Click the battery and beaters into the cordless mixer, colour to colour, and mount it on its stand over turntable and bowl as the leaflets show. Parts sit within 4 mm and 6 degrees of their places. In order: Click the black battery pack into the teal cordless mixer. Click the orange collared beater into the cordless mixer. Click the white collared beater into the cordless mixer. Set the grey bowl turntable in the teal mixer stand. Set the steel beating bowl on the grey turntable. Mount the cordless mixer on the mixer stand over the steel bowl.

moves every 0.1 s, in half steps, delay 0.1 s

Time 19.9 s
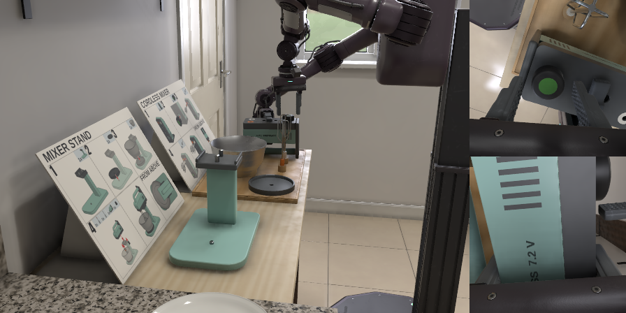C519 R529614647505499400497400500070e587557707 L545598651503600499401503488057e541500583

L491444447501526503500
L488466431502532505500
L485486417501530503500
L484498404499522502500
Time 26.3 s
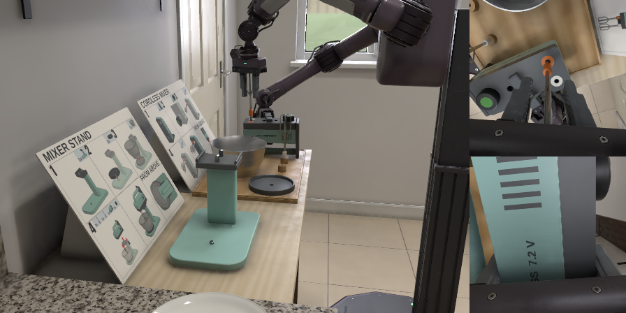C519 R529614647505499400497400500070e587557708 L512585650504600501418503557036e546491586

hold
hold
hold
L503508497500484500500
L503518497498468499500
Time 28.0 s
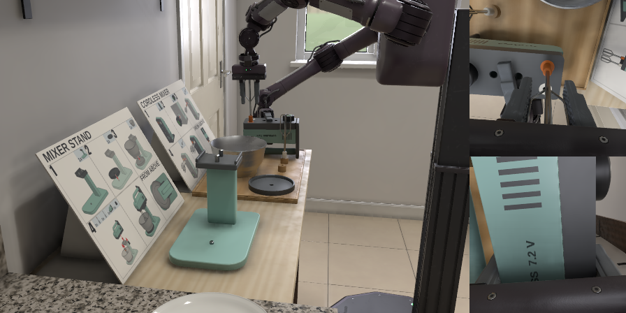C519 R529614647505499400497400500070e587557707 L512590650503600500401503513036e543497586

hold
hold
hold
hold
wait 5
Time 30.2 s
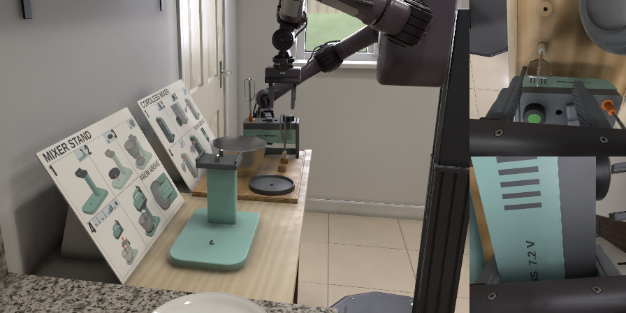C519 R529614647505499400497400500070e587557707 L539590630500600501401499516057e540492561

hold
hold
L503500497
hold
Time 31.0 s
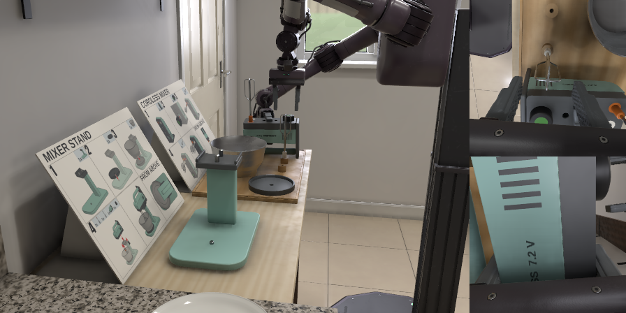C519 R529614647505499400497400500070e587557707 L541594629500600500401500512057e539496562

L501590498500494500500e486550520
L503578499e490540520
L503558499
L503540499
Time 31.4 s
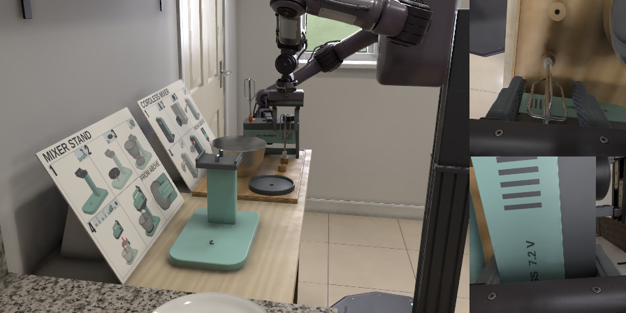C519 R529614647505499400497400500070e587557708 L540610629500600500400500508057e537504565

L501526496
L501512498
hold
L503504497500500500460
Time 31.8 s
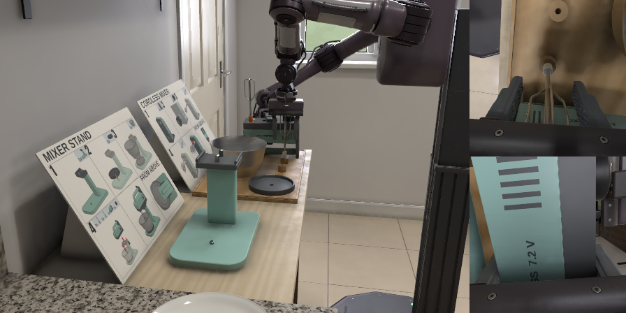C519 R529614647505499400497400500070e587557707 L540616630500600500400500508057e536507566

L503504497500500500460
L501504496500500500460
L501504496500500500460
L501504496500500500463
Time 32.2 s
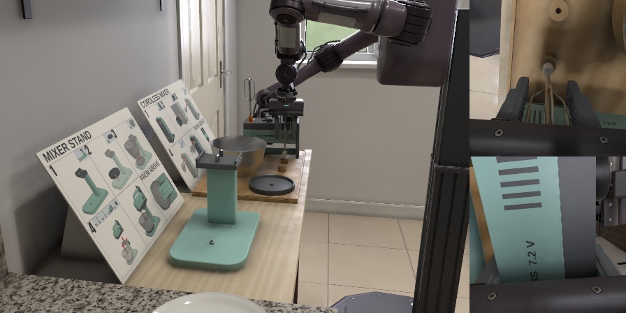C519 R529614647505499400497400500070e587557707 L540616630500600500400500508037e536507566

hold
hold
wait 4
L503480497
L503452497
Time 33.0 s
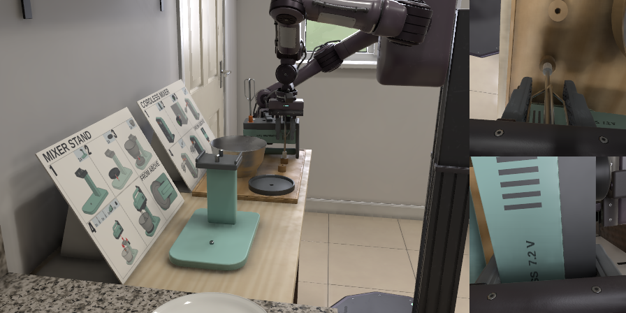C519 R529614647505499400497400500070e587557707 L541615629500600500400500508036e536507566

L501422498e510454487
L501404498e513444484
L502394501e515444482
L500394504499502497500e518448488
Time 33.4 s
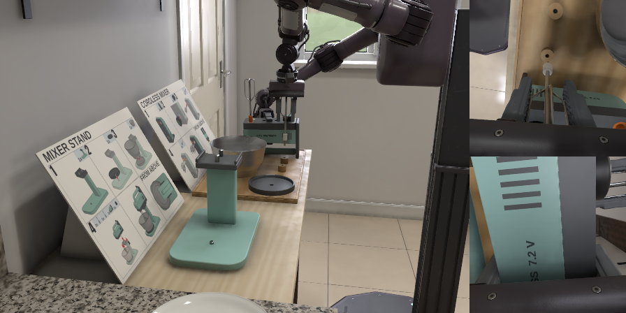C519 R529614647505499400497400500070e587557707 L540597630500600501400499508035e538498562

L496400522499510497500e520452508
L491412544499518497500e527444536
L486438568499526497500e531448568
L481464583499532497500e529470586
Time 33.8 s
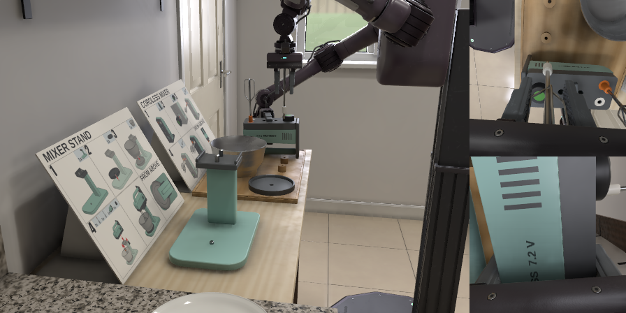C519 R529614647505500400497400500070e587557707 L539577636501600500402501518035e543486564

L475486585501536498500
L468500578501538498500
L454508557501536498500
L443512540503536499500
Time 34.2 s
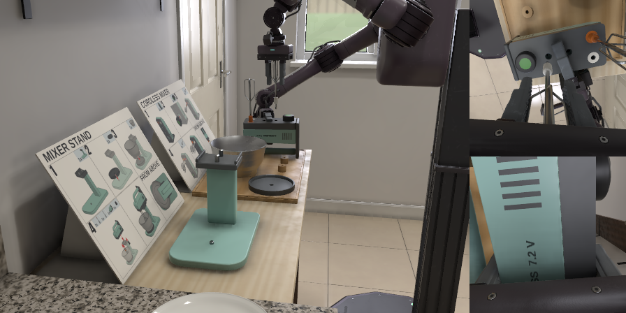C519 R529614647505499400497400500070e587557707 L532575655504600498411504545035e549483583

L435514524504536501500
L431514512502534501500
L442510505502528501500
L460506504502520501500
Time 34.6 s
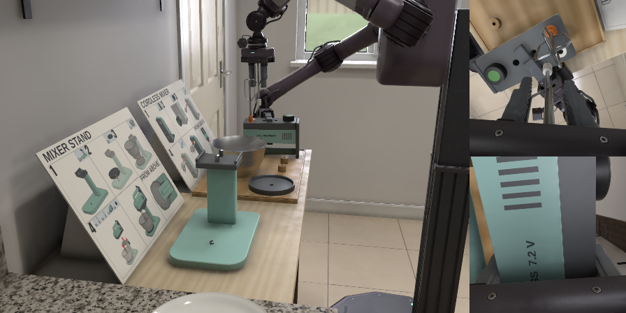C519 R529614647505499400497400500070e587557707 L517578660504600498425504566035e552487595

L480502501502510501500
hold
hold
hold
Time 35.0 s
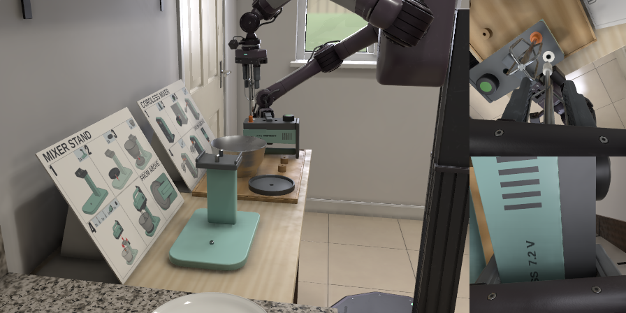C519 R529614647505499400497400500070e587557708 L513578661504600499430504571035e553489598

L500520496499484502500
L500538496499470502500
L501538496500470500500
L503526497500476500500
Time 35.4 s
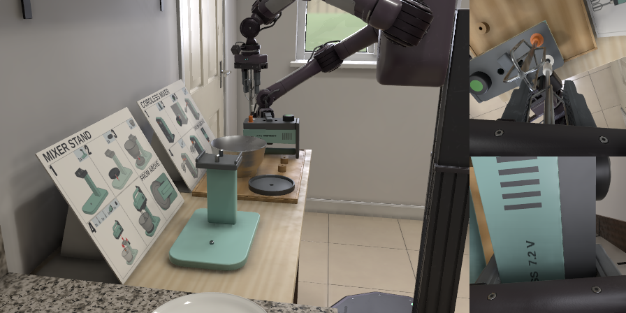C519 R529614647505499400497400500070e587557708 L513585661503600499419503559035e550494598

L503512497500486500500
L501502496
hold
hold
L501508496500484500500
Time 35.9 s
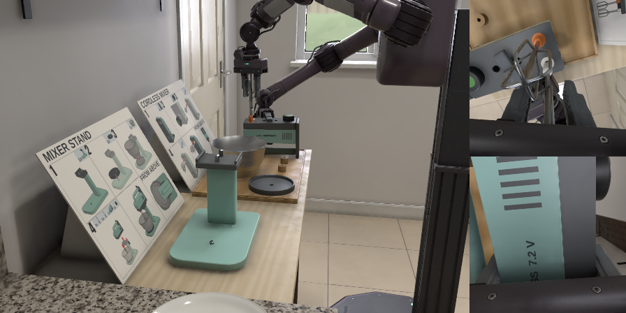C519 R529614647505499400497400500070e587557708 L513586661504600499415503553035e550495598

L503518497499468502500
L503522497499462502500
L501522496498462499500
L501518496498462499500
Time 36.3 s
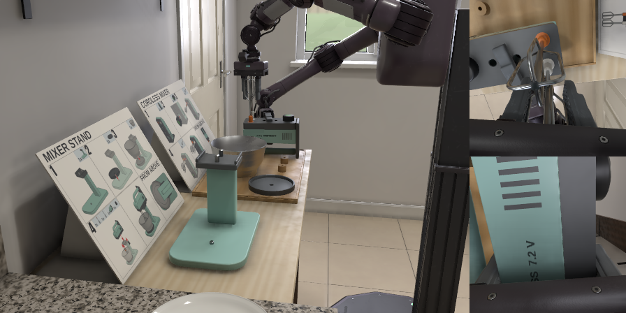C519 R529614647505499400497400501070e587557707 L513589661503600499407503536035e549498598

L504518495499464502500
L504512495499478502500
L502502494500492500500
L502498494
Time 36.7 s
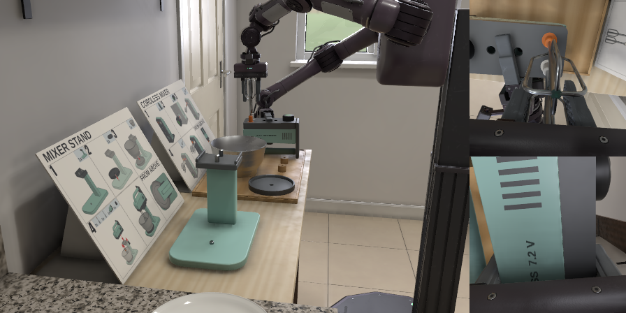C519 R529614647505499400497400501070e587557707 L513590661503600499401503514035e548500598

L501496496
hold
hold
L501496496500500500521
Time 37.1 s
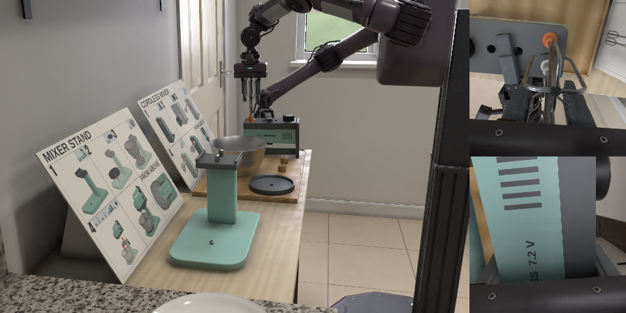C519 R529614647505499400497400500070e587557707 L513590661503600499401503513035e548500598

hold
hold
hold
L504498495
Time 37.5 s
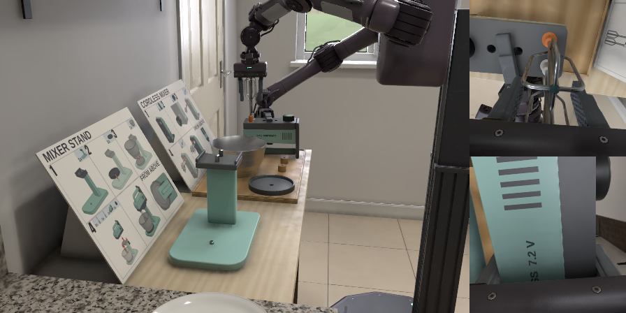C519 R529614647505499400497400500070e587557707 L513590661503600499401503513057e548500598

hold
L500492483
L497480463
L496476434
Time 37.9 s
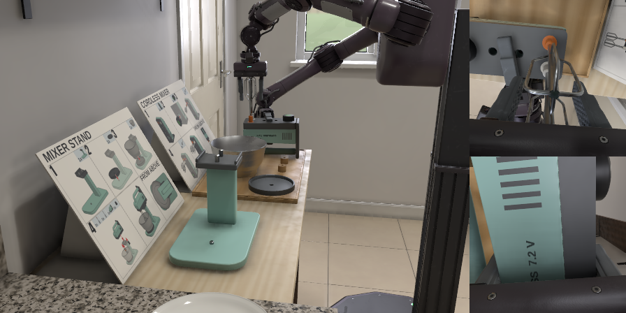C519 R529614647505499400497400500070e587557707 L513588659503600499401503513056e547500596

L496482406500502500500e474470413
L505492393500506500471e477472399
L523500391502510501500e481480394
R503494497502502505500 L541506396500516500500e490486399
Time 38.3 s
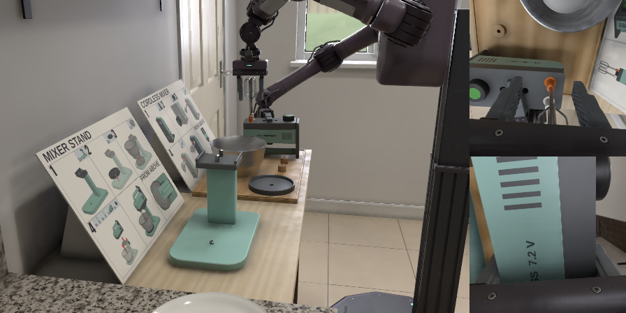C519 R529614647505499400497400500070e587557708 L513586639503600499401503516056e542493577

R502482494506504513500 L552512400500520500500e499490403
R501466492510506523500 L557514404499520502500
R502454494514508531500 L559512405499520502500
R504450495514508536500 L559514405500520500500
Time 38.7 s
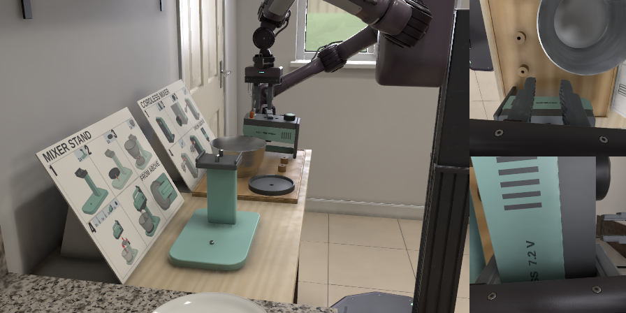C519 R528611646501506400508401494070e592558713 L524588617501600499405501530027e542490553

R502456494512510535500 L555518403500520500500
R498462495513510533500 L549526403500518500500e524510417
R498468495513510533500 L542536405500516500500
R498474495513510533500 L535546406500512500500e526544418
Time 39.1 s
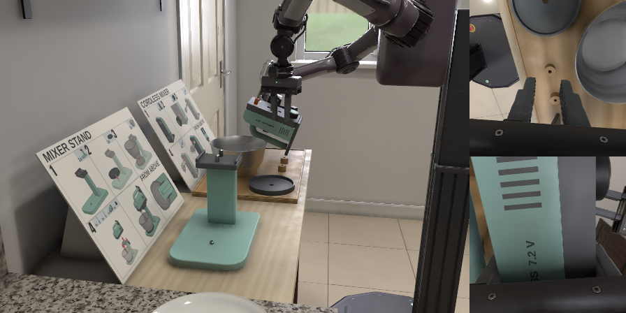C519 R528603645491516402534408482070e606561722 L535593596501600500410500544027e547491532

R500480496513510533500 L529556408500508500500e528562417
R497482497515508534500 L521564414499506502500e532572422
R500484496513508533500 L514570420e537578428
R500488496513510533500 L509564428e536564447
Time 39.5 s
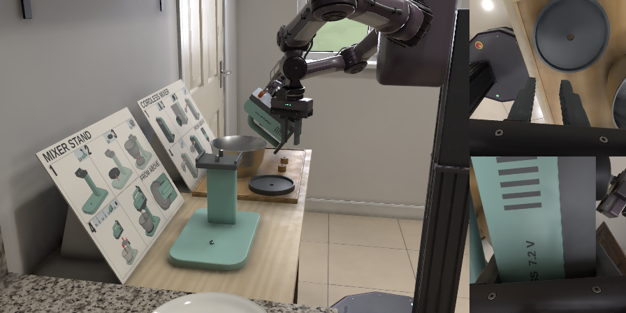C519 R527600644479523405554422469070e615562726 L540607576500600500413500549027e555504513

R499494497514510531500 L506548446e532546463
R501498498514508531500 L505530470e518532481
R498500499513510533500 L502510490
R498504499513510533500 L500500500500500500500
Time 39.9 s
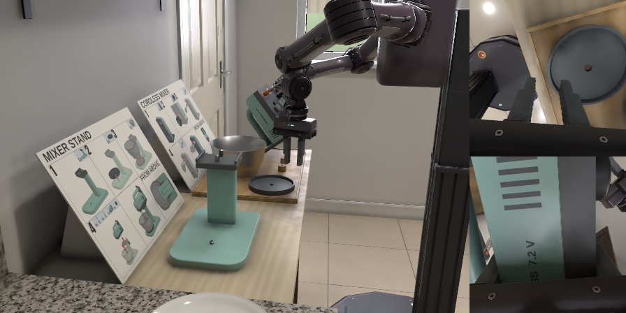C519 R526599643465526410569442457070e622562729 L541616566500600500413500549027e562515503

R501508498513508533500
R500510496513508533500
R500514496513510533500
R501518498514510531500
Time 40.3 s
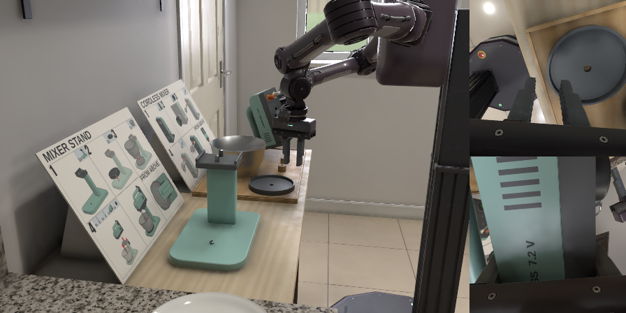C519 R525602643452525416578467446070e627564729 L541616566500600500413500549027e562515503

R501524498514510531500e511510494
R501526498514508531500
R501526498511508528500
R501522498507506520500
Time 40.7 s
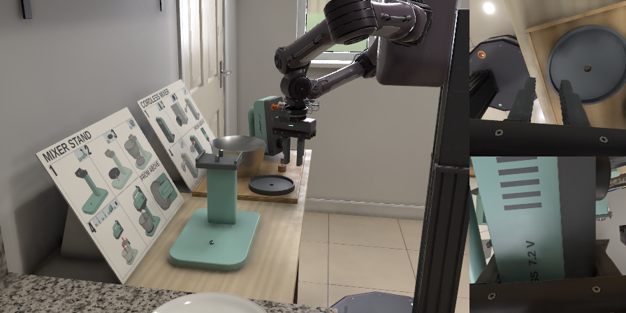C519 R524609642440520423578496438070e631567727 L541616566500600500413500549027e562515503

R503516499505504510500
R503506499
hold
hold
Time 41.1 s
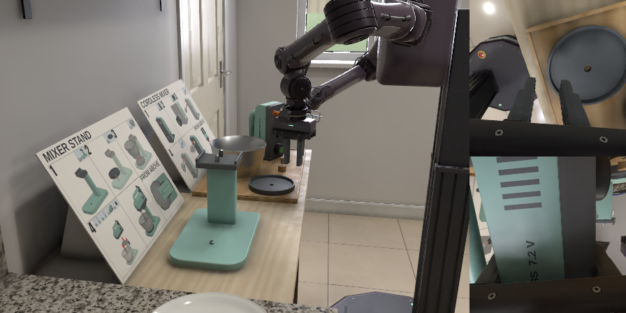C519 R524612642437518424577500436070e632569726 L541616566500600500413500549027e562515503

hold
hold
L503498503
hold
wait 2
